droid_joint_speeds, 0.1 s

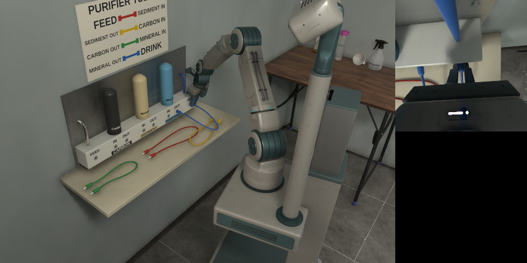R joints 48 34 10 99 5 30 -31, 524 -364 67, 31 -8 -95, -25 -97 0, 13. Torso joints 429. Base. Camera -136 1039 928, 34 -76 -55, -91 -42 1

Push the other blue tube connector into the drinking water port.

[0.00, 0.01, 0.00, -0.01, 0.00, 0.00, 0.00, 0.75, 0.000, 0.000, 0.000, 0.00]
